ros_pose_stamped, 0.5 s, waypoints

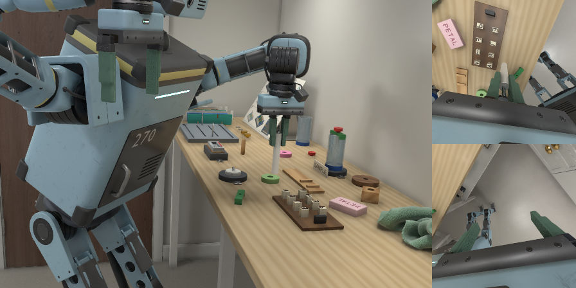R 308 -396 360, 0 0 -100, 0 -100 0, 110. L 404 129 186, 1 0 -100, -80 -61 -1, 17. Base. Camera 727 -1008 461, -39 89 -24, 91 41 5
right_pose: {position: {x: 0.3075, y: -0.3963, z: 0.3597}, orientation: {x: 1.000, y: 0.000, z: 0.002, w: 0.001}}
right_gripper: {position: 0.1100}
left_pose: {position: {x: 0.4035, y: 0.1291, z: 0.1857}, orientation: {x: -0.896, y: 0.444, z: -0.003, w: 0.002}}
left_gripper: {position: 0.0172}
base: {forward: 0.0000, left: 0.0000, turn_left: 0.000}

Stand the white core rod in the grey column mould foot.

right_pose: {position: {x: 0.3075, y: -0.3963, z: 0.3596}, orientation: {x: 1.000, y: 0.000, z: 0.002, w: 0.001}}
left_pose: {position: {x: 0.3846, y: 0.1119, z: 0.1779}, orientation: {x: -0.913, y: 0.408, z: -0.003, w: 0.003}}
left_gripper: {position: 0.0127}
base: {forward: -0.0002, left: -0.0001, turn_left: 0.000}
